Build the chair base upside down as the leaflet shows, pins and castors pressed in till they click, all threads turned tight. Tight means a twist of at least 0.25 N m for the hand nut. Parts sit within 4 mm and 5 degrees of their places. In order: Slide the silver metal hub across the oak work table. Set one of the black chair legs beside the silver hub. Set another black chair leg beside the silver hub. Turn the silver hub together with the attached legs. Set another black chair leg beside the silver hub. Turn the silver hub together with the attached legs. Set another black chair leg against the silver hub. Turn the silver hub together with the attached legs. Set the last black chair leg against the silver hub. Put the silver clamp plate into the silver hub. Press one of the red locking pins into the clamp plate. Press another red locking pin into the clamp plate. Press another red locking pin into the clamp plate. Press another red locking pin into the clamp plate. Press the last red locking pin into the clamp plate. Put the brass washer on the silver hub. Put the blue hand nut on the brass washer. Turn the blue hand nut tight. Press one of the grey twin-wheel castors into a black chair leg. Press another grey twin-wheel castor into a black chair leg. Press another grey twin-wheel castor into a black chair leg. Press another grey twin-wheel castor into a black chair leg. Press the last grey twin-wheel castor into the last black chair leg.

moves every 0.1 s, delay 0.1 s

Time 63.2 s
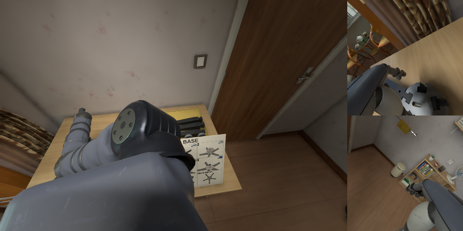C548 R621559191500600500595500531096t515488623i521606624m504606625r487607622l472604602e549505119 L362671351500600500590500543096t515510624i524397625m506397625r490459566l479461560e421602292 E572548

hold
hold
hold
L500510499
L500520498500499500500
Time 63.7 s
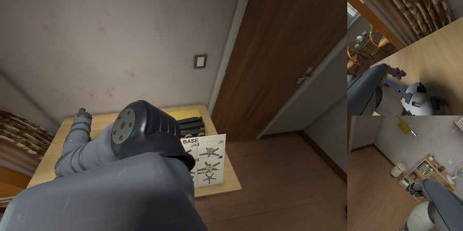C548 R621559191500600500595500531096t515488623i521606624m504606625r487607622l472604602e549505119 L362671351500600500590500543096t515510624i524397625m506397625r490459566l479461560e421602292 E572548

L501526499
L500525500
L500522500
L500517500
